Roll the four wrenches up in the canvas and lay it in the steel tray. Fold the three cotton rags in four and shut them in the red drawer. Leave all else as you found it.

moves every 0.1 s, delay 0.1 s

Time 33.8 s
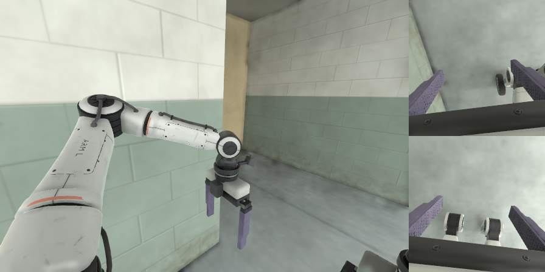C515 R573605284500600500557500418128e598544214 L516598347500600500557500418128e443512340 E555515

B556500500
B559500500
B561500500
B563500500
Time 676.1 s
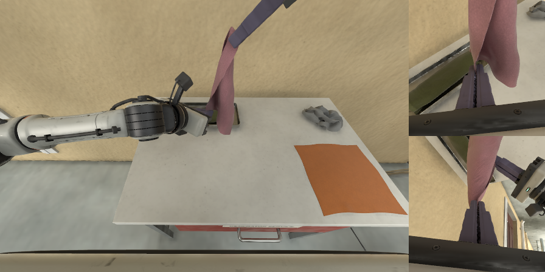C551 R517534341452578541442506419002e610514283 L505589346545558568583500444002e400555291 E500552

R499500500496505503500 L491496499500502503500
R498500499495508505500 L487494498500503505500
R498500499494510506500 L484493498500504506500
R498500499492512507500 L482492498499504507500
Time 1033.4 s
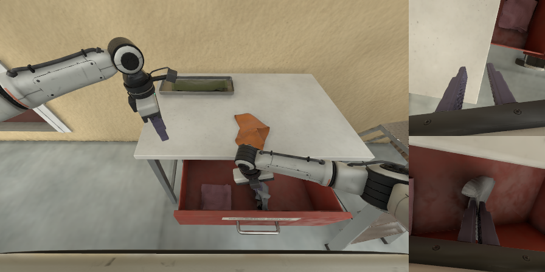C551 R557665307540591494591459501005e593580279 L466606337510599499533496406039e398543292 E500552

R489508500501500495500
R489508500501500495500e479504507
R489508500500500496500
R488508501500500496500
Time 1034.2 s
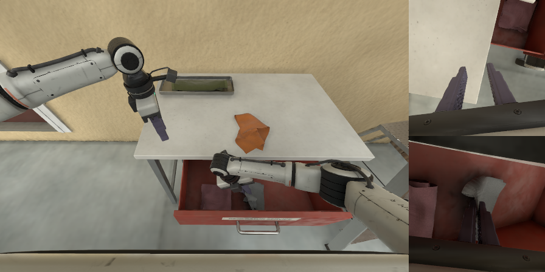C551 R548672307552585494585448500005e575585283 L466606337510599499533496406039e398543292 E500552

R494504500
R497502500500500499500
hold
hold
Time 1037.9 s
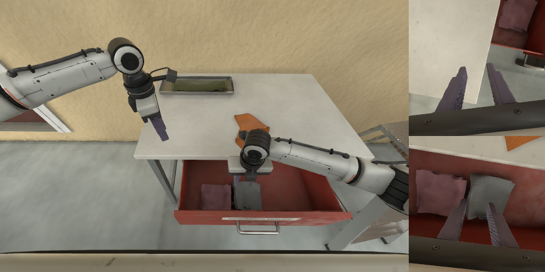C551 R538649308505600500600495499040e602576276 L466607337510599499533496406039e398543292 E500552

R505485500500496502500 L511500500500499499500
R508478500500494503500 L517500500
R510473500500492503500 L520501500500498498500
R512470500500491503500 L524502500500498498500
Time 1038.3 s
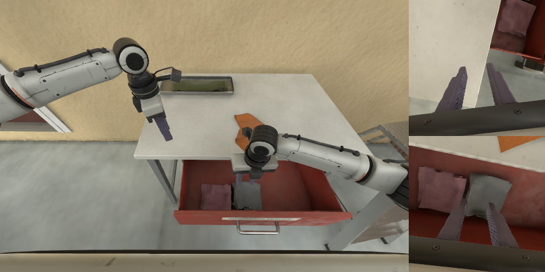C551 R540641308502600500600498507040e608571275 L471607337512599499534495406039e402544295 E500552

R513470500500491503500 L526502500500498498500
R514473501500490504500e519480493 L527502500500498498500
R515476501500489504500 L527502500500498498500
R515478502500488503500 L528503499500498498500
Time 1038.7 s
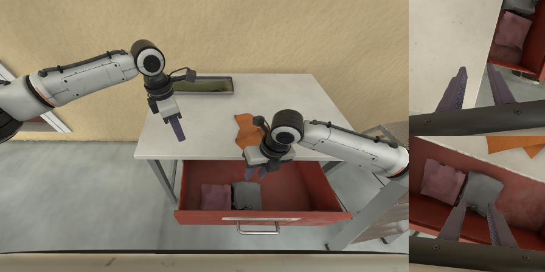C551 R546629308496600501598504521040e616563272 L482608337515599500537494407039e410546298 E500552

R517480504501486503500 L529503499499498497500e518502507
R519481507501485503500 L530504500499497497500e519501507
R520481509501485502500 L530504500500497498500
R520482511501485502500 L531504499500498498500
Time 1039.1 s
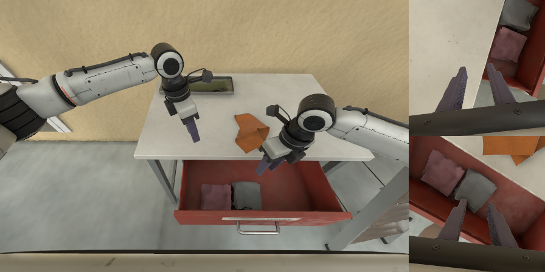C551 R554620310491600501591508542040e622557267 L495609337518598499541492409039e419546301 E500552

R520485513502485502500 L531505499500498498497
R519488515502485502500 L531506499500497498500
R517491515501485502500 L531506500500497497500
R515494516501485502500 L532507500500498498500
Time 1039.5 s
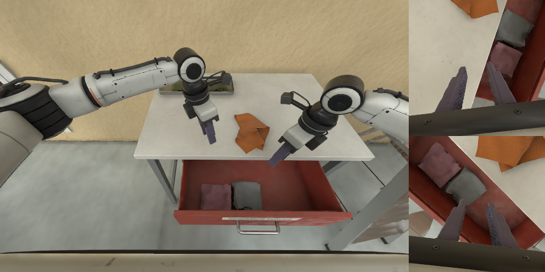C551 R561614315488599501580509559040e625553265 L507611336520598499543491410039e427548303 E500552

R513497516502486502497 L532507500500498499500
R512500516502488502500 L532508499500498499500
R512501517502489501500 L531509499500498499500
R510501519502489500500 L531510499500498499500e530499500
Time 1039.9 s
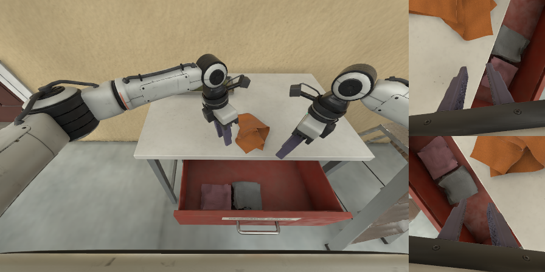C551 R568612323484599500564510576040e625552265 L523615336522597499546489412036e442551303 E500552

R509501519502490501500 L531510500500498500500e530500497
R508502519502490501500 L530510500500498500500e530503495
R507502518502491501500 L527510499e530503495
R504502515502493500500 L521508500500499500500
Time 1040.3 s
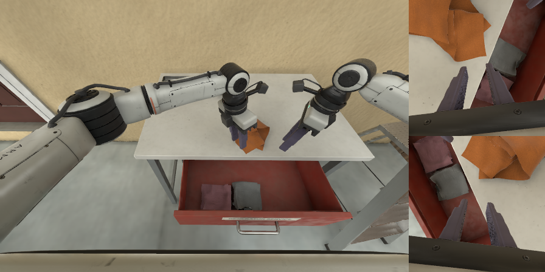C551 R572613331483599500551509585037e623553268 L536619335522597499549488413036e456551302 E500552

R503502511502495500500 L516506500
R502501506 L509504500
R501500502500499500500
L499500500
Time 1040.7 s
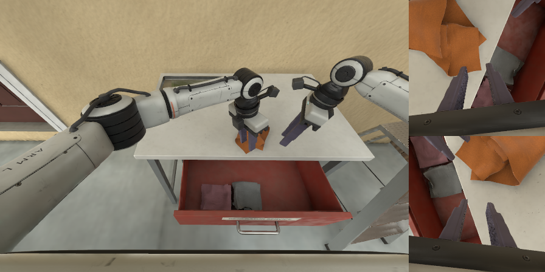C551 R573614335482598500546508589037e622553270 L542622335522598499549488414036e461552300 E500552

hold
hold
L501502500501499500500
L501505499503499501500
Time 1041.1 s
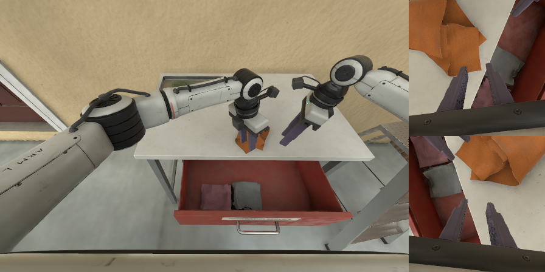C551 R573614335482598500545508589037e622553270 L542622335522597500549489414036e460552300 E500552

L501508499505499502500
L502509500506498503500
L501511499507498503500
L500511500506498503500
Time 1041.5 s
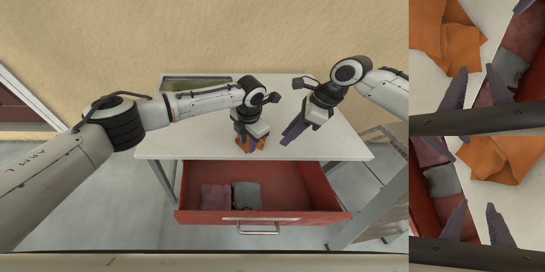C551 R573614335483598500545508589037e622553270 L542625335519598506551495414036e461553300 E500552

L500511501504499502500
L500510500
L500509500
L500506500
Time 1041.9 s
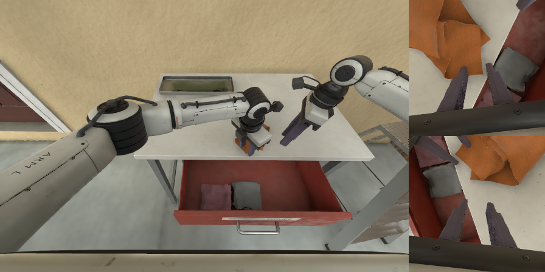C551 R573614335482598500545508589037e622553270 L542630335516598513553503415036e462555299 E500552

L501503500
L500502500499500500497
hold
hold
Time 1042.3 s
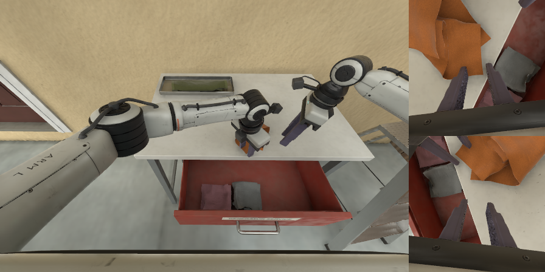C551 R573614335483598500545508589037e622553270 L542631335516598513553502415036e462555299 E500552

hold
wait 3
L500502500500500499496
L500502501
L499502501500500500492
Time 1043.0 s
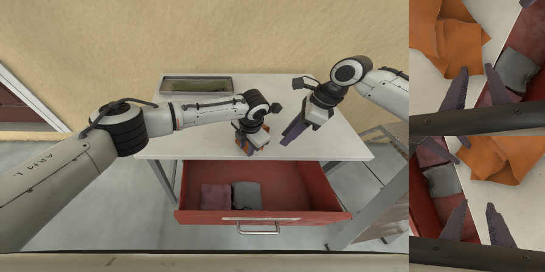C551 R573614335483598500545508589037e622553270 L542631335517598513553502415033e462555299 E500552

L499502502
L499502502500500500491
L499502502500500500500
L499502502500500500496
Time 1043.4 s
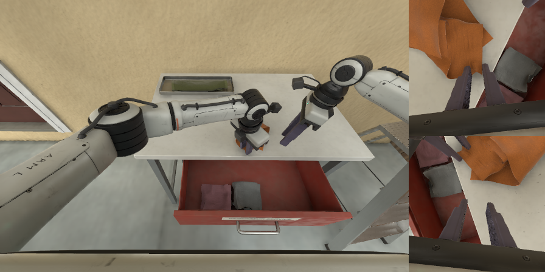C551 R573614335483598500545508589037e622553270 L542631336516598514553503415021e462555299 E500552

L498502502501500501500
L498502502501500501496
hold
L499502502501499501497
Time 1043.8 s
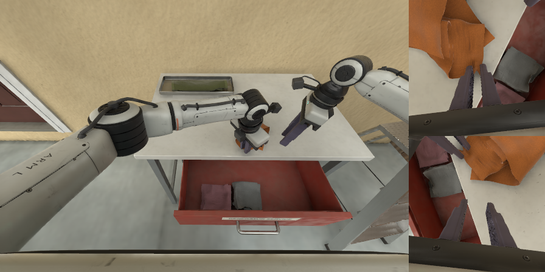C551 R573614335482598500545508589037e622553270 L541631337515598515553505415013e462555299 E500552

hold
L499502501
hold
hold
L498502503501500500497
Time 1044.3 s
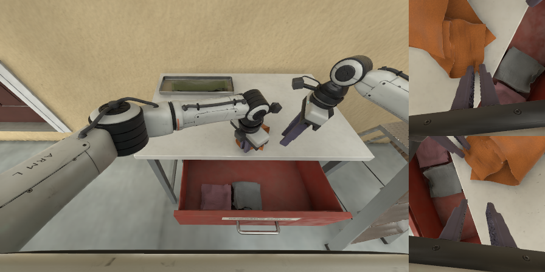C551 R573614335483598500545508589037e622553270 L541631337515598516553506416010e462555299 E500552

L497502504501500500495
hold
hold
hold
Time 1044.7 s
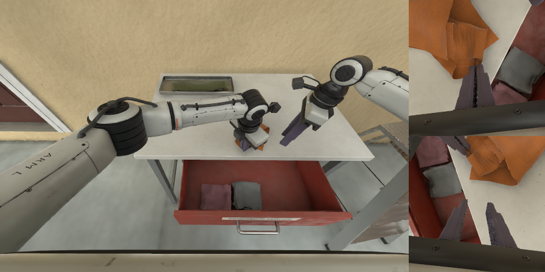C551 R573614335483598500545508589037e622553270 L541631338515597517553506416002e462555299 E500552

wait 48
R497501501 L498498500498501500500
R494503502500500499500 L496495500497503499500
R491504502500500498500 L494490501497505498500
R489504502500499497497 L492487500496506498500
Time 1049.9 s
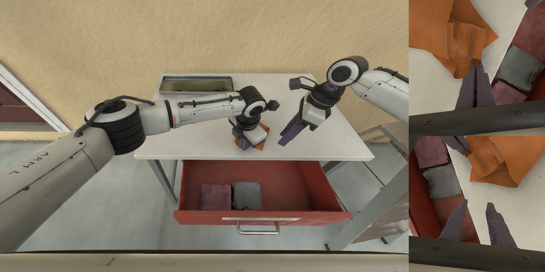C551 R571614335484599500545508589037e621553271 L540629338516598514551503414002e461554299 E500552

R488504502501499497500 L490487499495507497500
R489504503501499497500 L489489499495507497500
R490504502 L488492500497506499500e487494504
R492504502500499499500 L487495501500506501500
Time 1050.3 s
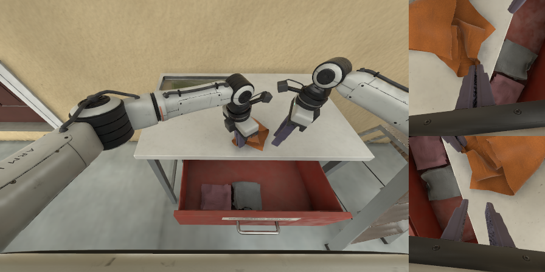C551 R566616337488599500544505590034e617555275 L535623338521598505541496409002e453552302 E500552

R492504501500500499500 L485496502501506501500
R492503501500500499500 L484496502501505501500
R492503501 L483496502501505501500
R493503502500499499500 L483497501501506501500
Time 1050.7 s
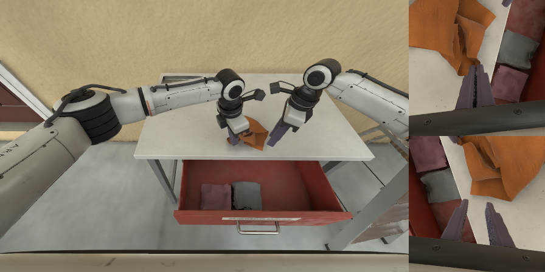C551 R563618337489599500544505590034e615556277 L528622339520598505533498406002e447551303 E500552

R494503502 L483497501501506501500
R494503501500500499500 L482497502501505501500
R495503500500500498500 L481498502500505502500
R496502500 L481499502500506502500
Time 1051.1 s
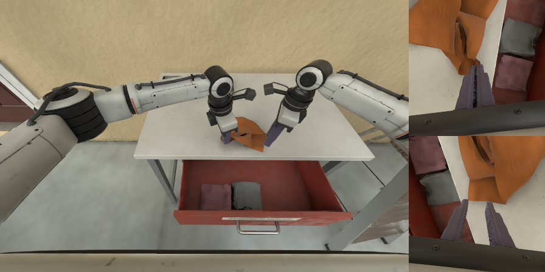C551 R560619338491600500543504590034e613557279 L520620339518598505525500403002e440550303 E500552

R498502501 L481499502501505501500
R499502501500500499500e499497502 L482499501501505501500
R499501500 L485500501501504501500
R499500500 L489501501500503500500
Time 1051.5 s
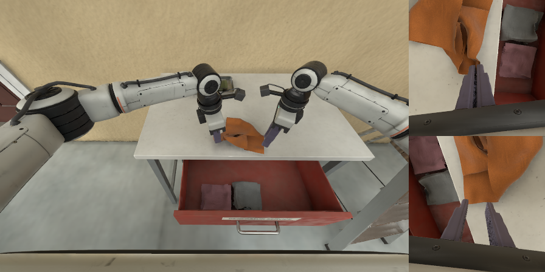C551 R559620338493600500543503590034e612556280 L512620340517598505518502402002e433550303 E500552

R500500500500499500500 L494501500500501500500
R500500500 L499500500
hold
hold
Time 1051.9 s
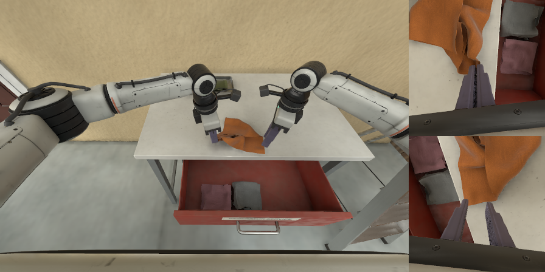C551 R559620338493600500543503590034e612556280 L511620340517598505517502401002e432550303 E500552

hold
R499502498500498500500
R499504496501495499500
R498506495501492499500
R498508494501490499500
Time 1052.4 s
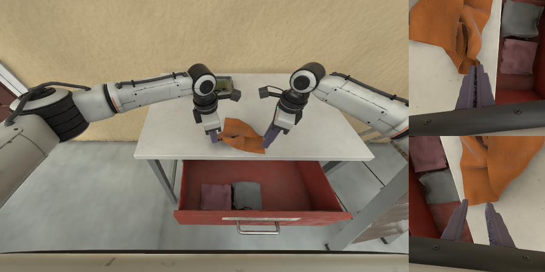C551 R559621337494600500538502593034e612556280 L511620340517598505517502401002e432550303 E500552

R498510494502488498500
R498511494502487498500
R499511496502487498500
R499511498502488499500
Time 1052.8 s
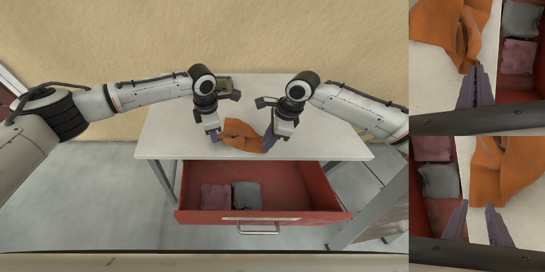C551 R558625334496600502520499598034e613558279 L511620340517598505517502401002e432550303 E500552

R500511499501493499500
R501512499
R500510500
R499507500
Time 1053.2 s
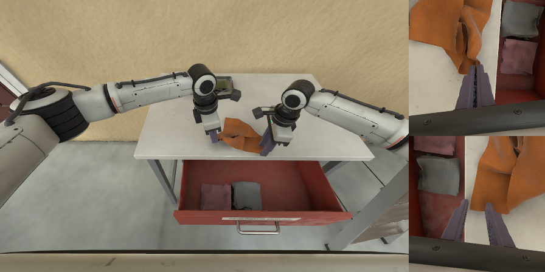C551 R558630334497600503512498599034e612559278 L511620340517598505517502401002e432550303 E500552

hold
hold
hold
R500502500499500501497
R500502501500500501494 L500500500
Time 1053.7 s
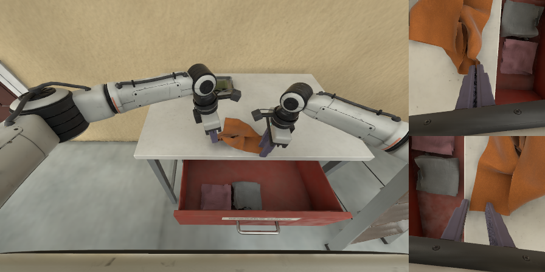C551 R558631334497600503512497599034e612560278 L511620340517598505517502401002e432550303 E500552

R500503501500500500500
R500502501500500500491
R500502502
R500503501500500500495
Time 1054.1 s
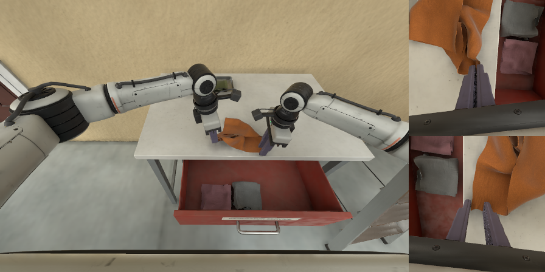C551 R558631335497600504512497599024e612560278 L511620340517598505517502401002e432550303 E500552

R500503502
R500503501500500500497
R501503502
R501503502501500500497
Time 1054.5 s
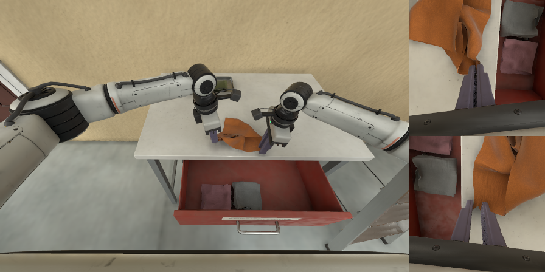C551 R558631335497600504512496599016e612560279 L511620340517598505517502401002e432550303 E500552

hold
R500503501501500500497
R501503502501500500500
R501503501501500500500
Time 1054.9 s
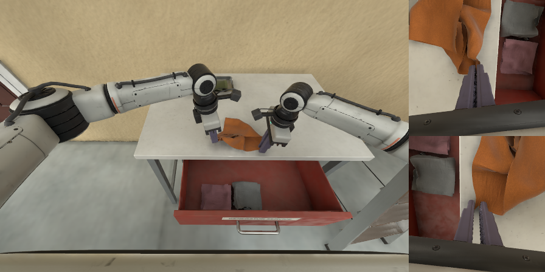C551 R558631336497600506511494599011e612560278 L511620340517598505517502401002e432550303 E500552

hold
hold
R501502503500500500497
R501502504500500500495
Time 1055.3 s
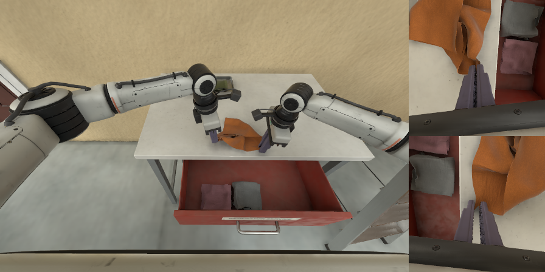C551 R558631336497600507511494599007e612560278 L511620340517598505517502401002e432550303 E500552

hold
R500502500500500500495
hold
R500502500
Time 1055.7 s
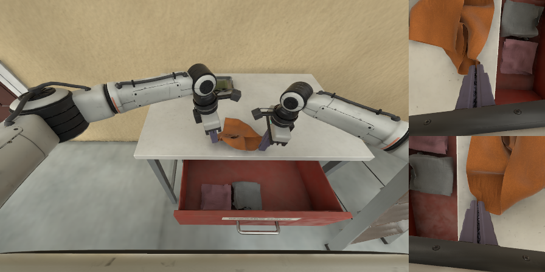C551 R558631337497600507511493599002e612560278 L511620340517598505517502401002e432550303 E500552

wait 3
R500498501500500501500 L499498501500501500500
R500493502500500502500 L499495501
R499486503500500503500 L498492501501501499500
R499482503500499503500 L497490501502502499500
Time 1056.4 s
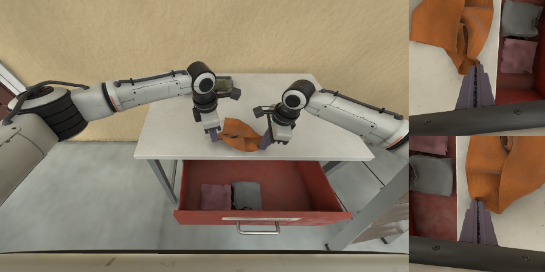C551 R558628338495600507511494599001e613559278 L510618341518598505516502401002e431549303 E500552

R498480503500499503500 L495489502501503500500e495491501
R498479504500499503500 L495487503501503500500
R498478504500499503500 L495486503502502499500
R498478504501499503500 L495485502
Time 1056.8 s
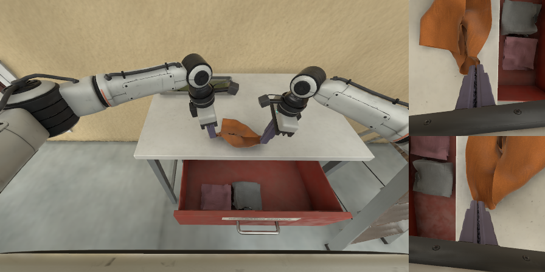C551 R557618339490599507510494599001e614556279 L508613342519598507512505401002e428546303 E500552

R498478504502499503500 L494484502501501499500
R497478504502499503500 L494484503502502500500
R496478504501499502500 L493484503502502500500
R496479503501499502500 L493483503502501499500
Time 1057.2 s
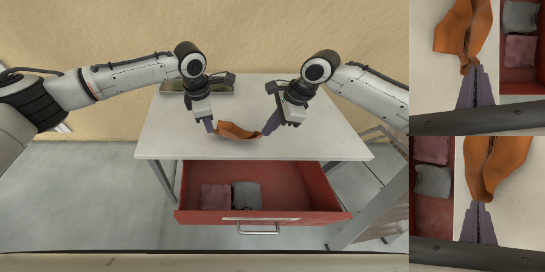C551 R556609341486599509508492599001e614553279 L506606343520598509510507401002e425543303 E500552

R496478504502499502500e502491501 L492483503502501499500
R496478503502499502500e501490502 L493482502501502500500
R496478503501499502500e500490503 L492482503501502500500
R495479503501499502500 L492481504502501499500
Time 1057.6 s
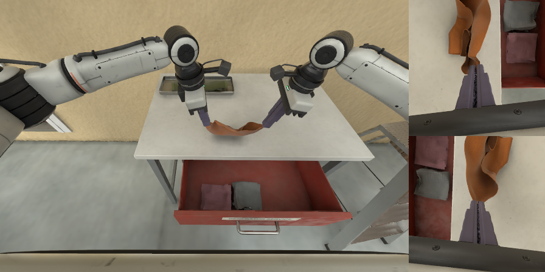C551 R554599343483598511507490599001e615549280 L502598344521597511507509401002e421539303 E500552

R495480503502499502500 L492482503502501499500
R495482503502499502500 L492483502
R496485502501499502500 L494486502501501500500
R497489502 L496490501
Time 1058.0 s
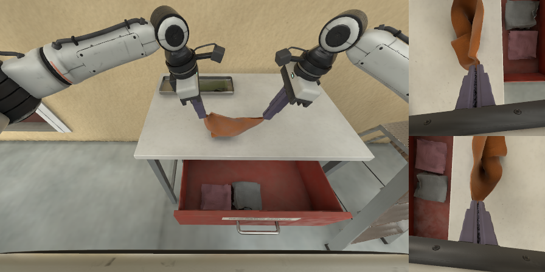C551 R552592344480597513506488599001e615547281 L499591345522597513507512401002e418537302 E500552

L497495501
R499499500 L499498501
hold
R500500500
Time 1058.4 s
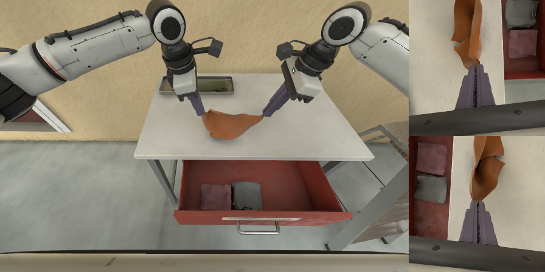C551 R552590344480597513506488599001e614546282 L498589345522597513506512401002e418536302 E500552

hold
hold
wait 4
R499496501501500500500 L498497500501500500500
R497492502502500501500 L496493501
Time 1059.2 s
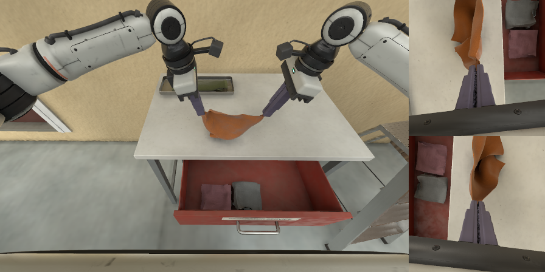C551 R552590344480597513506487599001e614546282 L498589345522597513506512401002e418536302 E500552

R495488503 L494488502502501500500
R494485504501499501500e497498503 L493486503e495490498
R492483505502499500500e495492506 L492484504502501501500
R492482505502499500500e495491506 L491483504502501501500
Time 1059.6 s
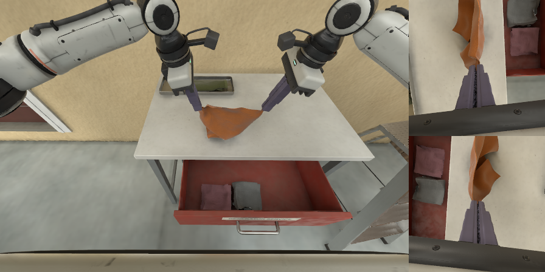C551 R549583346478596516505484599001e612544283 L495583347522596516505515401002e415532301 E500552

R491482505502499501500 L489483504502501501500
R491482505503500501500 L489483505503501501500
R491483505503500501500 L490484504
R490483505502499501500 L489484504502501500500
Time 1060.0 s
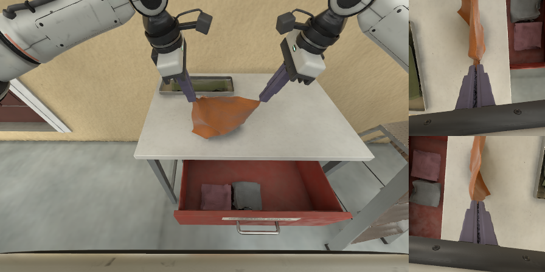C551 R545575348477595520504481598001e610541286 L491575349521596519503519402002e413529300 E500552

R490483506502499501500 L488485505502501501500
R490484506503499500500 L489485505503501501500
R490485505503500500500 L489485504
R489485505 L487485504502500501500
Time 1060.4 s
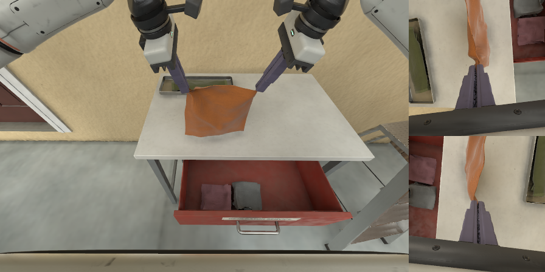C551 R542569350476595522503478597001e607538288 L486569351521595522502522402002e410526299 E500552

R489485505502500500500 L487486505502500501500
R489486505503500500500 L487486506502500501500
R489486506 L486486506502499501500
R488486506502500500500 L485486506503499501500
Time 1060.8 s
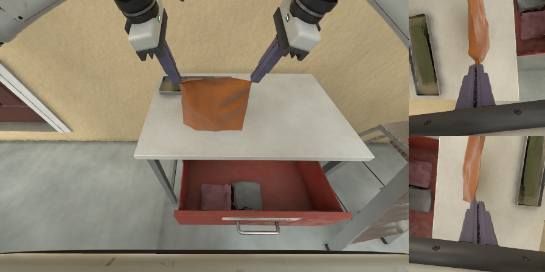C551 R536562353476594526504475597001e602534292 L480562353519595525502525403002e407523297 E500552

R488487506503501500500 L485487506503500501500
R488488505 L486488505502500501500
R488489505502500500500 L486488505502499501500
R489490505502500500500 L487489505502500501500
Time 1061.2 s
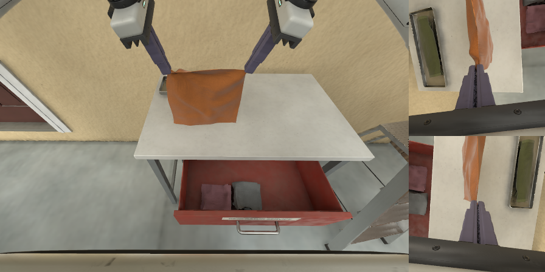C551 R531556355477593529504471596001e597531295 L473557355518594529502529404002e404521295 E500552

R491492504502500500500 L489492505
R494494503 L492495503501500500500e496495497
R497497502 L496497502
hold
